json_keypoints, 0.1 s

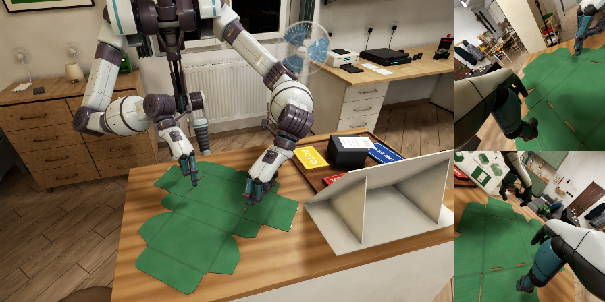R 661 -34 76, 9 2 -100, 96 25 9, 65, tips 22 0 153, 21 116 155, 8 55 93. L 839 168 74, 4 -7 -100, -58 81 -8, 38, tips 23 -18 144, 22 -98 145, 9 -54 93. Base. Camera 1359 -29 640, -80 16 -57, 23 97 -5
{"right": {"points": [650.9, -36.0, 195.8, 620.1, -44.4, 72.5, 702.4, -23.1, 80.1], "thumb": [21.7, -0.5, 153.3], "index": [21.5, 116.0, 155.0], "middle": [8.1, 54.5, 93.1]}, "left": {"points": [834.0, 176.5, 193.8, 822.3, 191.1, 71.8, 856.1, 144.2, 76.7], "thumb": [22.5, -18.0, 143.6], "index": [22.2, -98.4, 145.1], "middle": [8.5, -54.5, 93.2]}, "base": [0.0, 0.0, 0.000]}

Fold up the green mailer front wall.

{"right": {"points": [649.4, -33.7, 174.8, 618.8, -42.3, 51.5, 700.7, -20.3, 59.1], "index": [21.5, 116.2, 155.0], "middle": [8.1, 54.5, 93.2]}, "left": {"points": [834.3, 177.4, 167.8, 822.4, 192.3, 45.8, 856.4, 145.1, 50.7], "thumb": [22.4, -18.0, 143.5], "index": [22.6, -98.3, 145.4], "middle": [8.5, -54.4, 93.7]}, "base": [0.0, 0.2, 0.000]}
